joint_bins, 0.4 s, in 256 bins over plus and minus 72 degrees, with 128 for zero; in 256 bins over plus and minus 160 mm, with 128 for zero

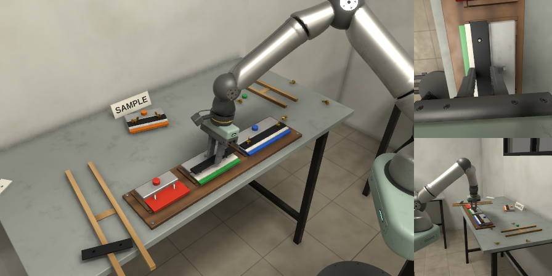R joints 42 51 54 99 -45 46 -21, 600 -10 59, 12 14 -98, 77 -64 0, 25. Torso joints 535. Camera 481 813 768, 13 -78 -61, -99 -17 0

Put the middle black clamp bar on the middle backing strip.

128 129 127 129 127 125 129 35 128
